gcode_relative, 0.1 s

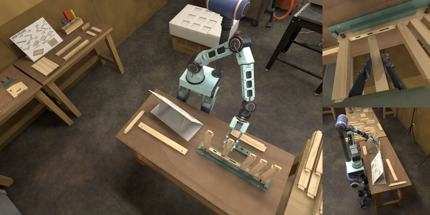R 426 429 212, 72 -2 -70, 4 100 1, 33. Base. Camera 956 412 1353, -42 -37 -83, -53 84 -11

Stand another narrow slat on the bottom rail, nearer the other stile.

G91 G1 X1.0 Y-1.2 Z-2.1 A-0.2 B0.2 C0.0 S0.0
